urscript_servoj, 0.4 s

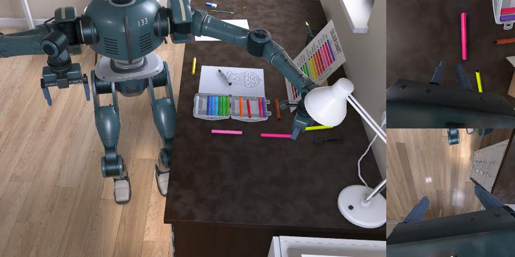R joints 114 52 -88 108 -69 105 -120, 400 -221 1064, -1 -1 -100, 0 100 -1, 110. L joints 81 58 -90 42 95 -89 39, 482 572 826, -11 -7 -99, -82 57 5, 27. Torso joints 329. Base. Camera 1496 -50 1937, -70 16 -70, 21 98 1
servoj([1.9847, 0.8995, -1.5319, 1.8896, -1.2004, 1.8386, -2.0974]) # right
rq_move(0) # right
servoj([1.4128, 1.0209, -1.5700, 0.7359, 1.6498, -1.5483, 0.6805]) # left
rq_move(192) # left
set_torso([0.329])
set_base([0.000, 0.000, 0.0000])

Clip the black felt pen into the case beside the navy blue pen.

servoj([1.9857, 0.8989, -1.5314, 1.8881, -1.1994, 1.8398, -2.0978]) # right
servoj([1.4514, 0.9827, -1.6567, 0.6664, 1.6014, -1.5710, 0.1005]) # left
